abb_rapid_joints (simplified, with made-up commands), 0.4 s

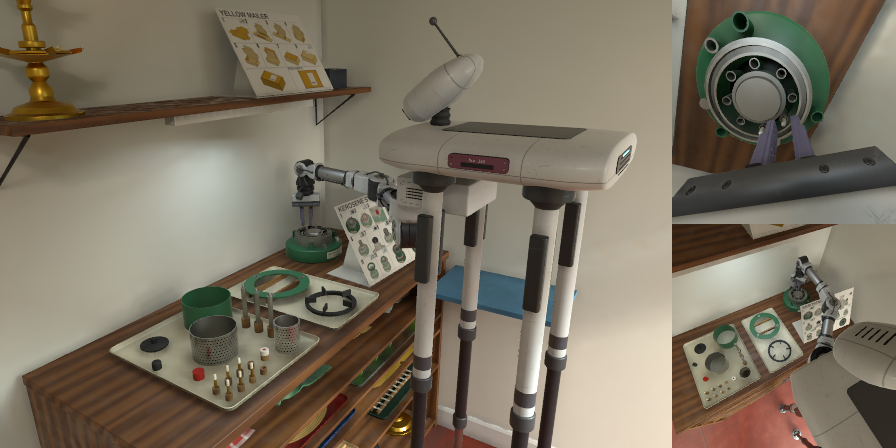R joints 49 95 -88 52 -87 95 -123, 860 -266 981, 0 1 -100, 81 59 0, 20. Torso joints 665. Base. Camera -401 1225 1613, 57 -76 -31, -80 -59 -2
MoveAbsJ [49.4,94.7,-88.1,51.9,-87.0,94.6,-123.3], v10, fine, tool0;
g_MoveTo 19.8;
Set_torso [664.6];
Set_base [0.0,0.0,0.0];

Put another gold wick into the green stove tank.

MoveAbsJ [54.3,97.5,-85.5,68.9,-84.1,97.0,-115.7], v200, fine, tool0;
Set_base [-0.2,0.1,0.0];
